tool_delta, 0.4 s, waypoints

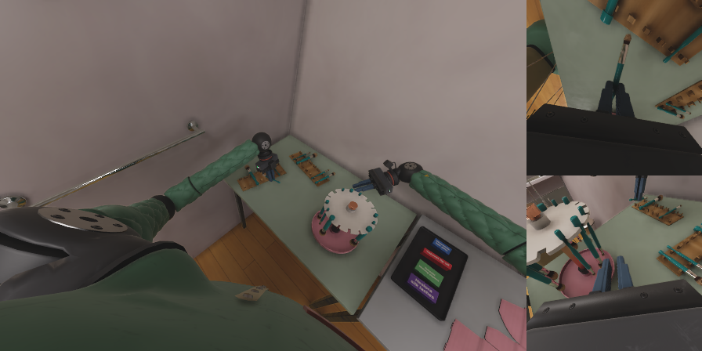R 416 643 461, -90 43 -7, -7 0 100, 12. L 40 701 566, 24 95 -22, 71 -1 70, 8. Base. Camera 1565, 0 77 64, 100 0 0

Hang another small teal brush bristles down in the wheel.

R507584535502434498513 L383446503482458466499 B500500500
